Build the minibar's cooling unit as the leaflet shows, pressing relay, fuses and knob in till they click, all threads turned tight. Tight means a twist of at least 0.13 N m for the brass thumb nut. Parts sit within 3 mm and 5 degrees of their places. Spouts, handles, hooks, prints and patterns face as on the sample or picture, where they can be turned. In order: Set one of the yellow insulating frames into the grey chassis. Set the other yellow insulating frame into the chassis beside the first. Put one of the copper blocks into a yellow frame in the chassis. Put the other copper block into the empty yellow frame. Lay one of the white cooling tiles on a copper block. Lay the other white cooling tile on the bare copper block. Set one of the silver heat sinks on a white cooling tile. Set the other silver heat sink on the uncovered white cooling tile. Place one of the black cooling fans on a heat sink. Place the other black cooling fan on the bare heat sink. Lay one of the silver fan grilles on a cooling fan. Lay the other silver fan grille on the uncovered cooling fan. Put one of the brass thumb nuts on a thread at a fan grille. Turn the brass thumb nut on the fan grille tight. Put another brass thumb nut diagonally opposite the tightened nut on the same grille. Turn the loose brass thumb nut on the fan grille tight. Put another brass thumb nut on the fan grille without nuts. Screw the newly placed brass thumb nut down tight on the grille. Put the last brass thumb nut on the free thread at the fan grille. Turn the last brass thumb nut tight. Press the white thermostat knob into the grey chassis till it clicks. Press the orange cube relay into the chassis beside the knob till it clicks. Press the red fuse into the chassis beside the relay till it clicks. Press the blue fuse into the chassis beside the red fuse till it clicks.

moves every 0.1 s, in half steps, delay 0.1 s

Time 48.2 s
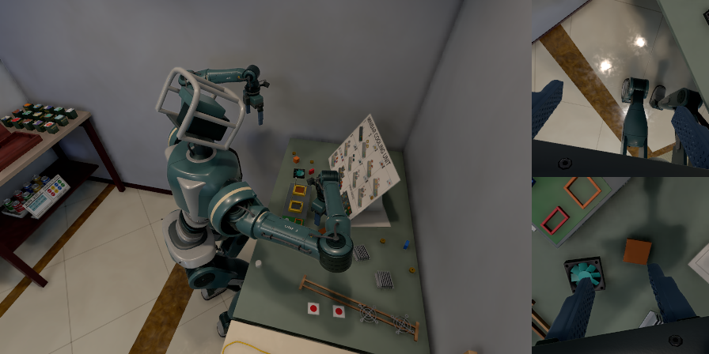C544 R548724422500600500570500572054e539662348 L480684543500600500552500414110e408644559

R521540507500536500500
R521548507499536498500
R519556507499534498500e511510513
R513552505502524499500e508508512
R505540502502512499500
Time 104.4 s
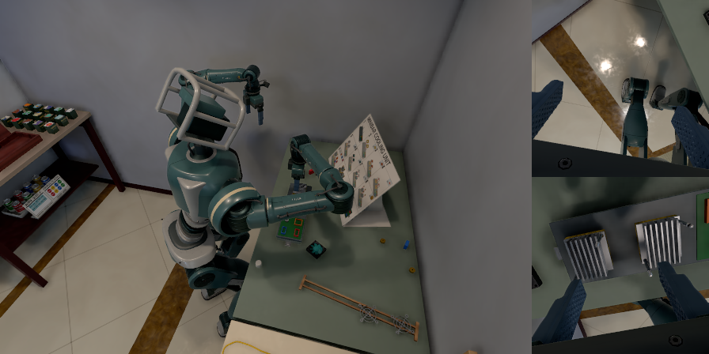C544 R528719471500600500478500402073e550665397 L480684543500600500552500414110e408644559

R517502609500494500500e475504596
R517508609502494499500
R516516608501494497500
R515530604501494497500
R514546598502494499500
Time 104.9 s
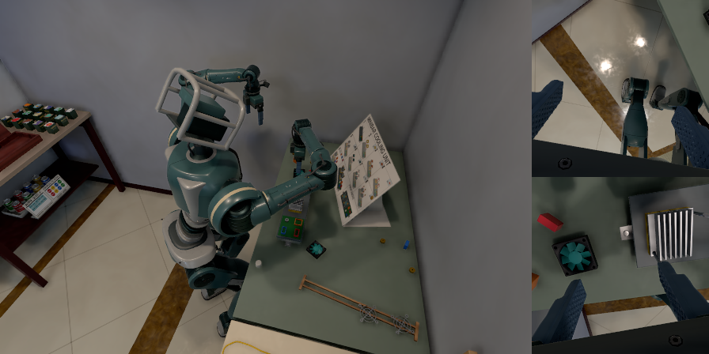C544 R532721499499600499484499401073e543665423 L480684543500600500552500414110e408644559

R512568576
R509584556501498497500
R507576532503498496500
R504556513
R504530503
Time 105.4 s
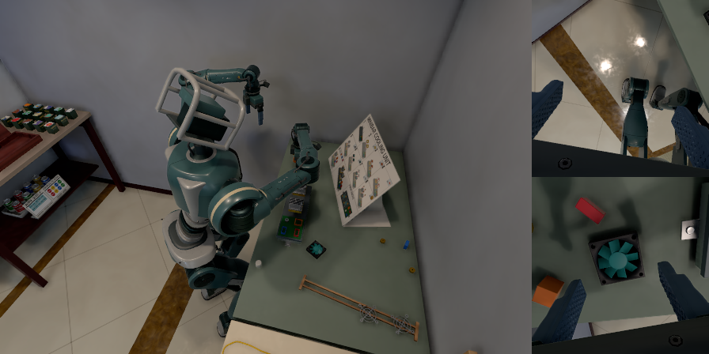C544 R534738515500600500487500401073e532675440 L480684543500600500552500414110e408644559

hold
R500504500500500500500
hold
hold
R502506499
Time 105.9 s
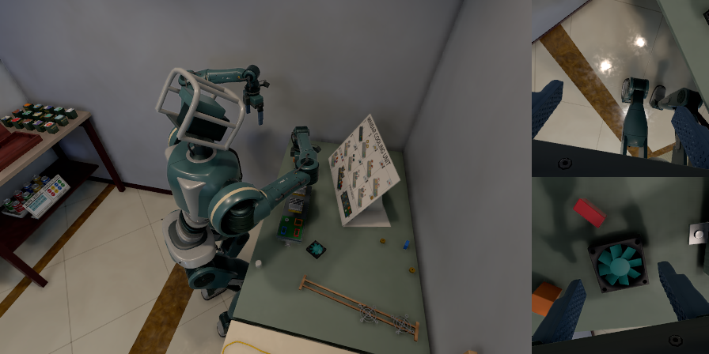C544 R534741515500600500487500401073e531677441 L480684543500600500552500414110e408644559

R502516499
R502530499
R502538499
R503532501500502500500
R503522501
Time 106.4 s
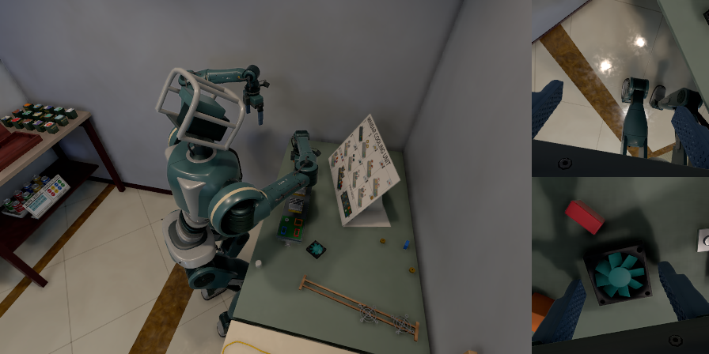C544 R534747515500600500486500401073e531680441 L480684543500600500552500414110e408644559

R500512500
hold
hold
R500500500500500500460
R500500500500500500460
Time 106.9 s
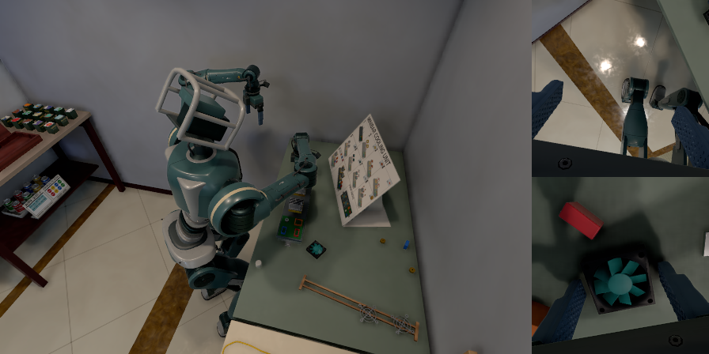C544 R534750515500600500486500401072e530682441 L480684543500600500552500414110e408644559

R500500500500500500460
R500498500500500500460
R500498500500500500490
R500500500500500500490
R500500500500500500490
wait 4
R500484500
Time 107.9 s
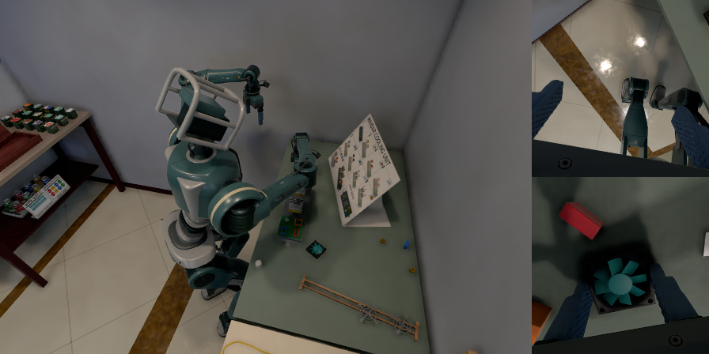C544 R534750515500600500486500401056e530682441 L480684543500600500552500414110e408644559

R499462498
R499434489
R499414474500502500500
R497410453500504500500
R495422429498506501500
